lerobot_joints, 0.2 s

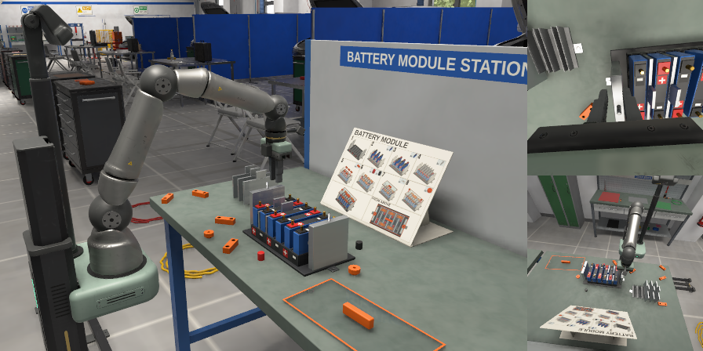R joints 12 19 6 92 -2 69 -5, 545 -67 163, 0 0 -100, -1 -100 0, 22. Torso joints 446. Base. Camera -237 -1271 634, 50 81 -31, 85 -53 -2
{"j1.pos": 12.4, "j2.pos": 19.5, "j3.pos": 6.1, "j4.pos": 92.0, "j5.pos": -2.2, "j6.pos": 68.9, "j7.pos": -5.3, "grip.pos": 20, "t1.pos": 446.3, "forward.pos": 0.0, "left.pos": 0.0, "turn_left.pos": 0.0}

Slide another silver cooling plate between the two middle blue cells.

{"j1.pos": 7.5, "j2.pos": 21.2, "j3.pos": 7.4, "j4.pos": 89.4, "j5.pos": -2.7, "j6.pos": 69.8, "j7.pos": 0.8, "grip.pos": 20, "t1.pos": 446.3, "forward.pos": 0.0, "left.pos": -0.2, "turn_left.pos": 0.0}
